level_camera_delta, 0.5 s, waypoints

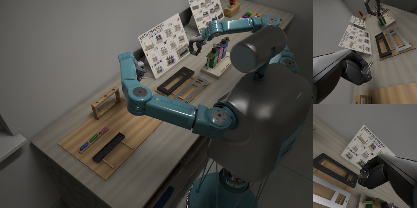R 231 896 1300, 0 100 0, -66 0 75, 14, tips 15 33 124, 24 62 125, 6 62 125. L -87 915 1085, 0 100 0, -27 0 -96, 14, tips 15 -33 124, 24 -62 125, 6 -62 125. Base. Camera 1139, 0 72 70, 100 -1 0

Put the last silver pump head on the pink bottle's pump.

R498500499500500500486t501510497i499495498m500495498 L498500498500500500486t501490497i499506498m500504498 B512464484
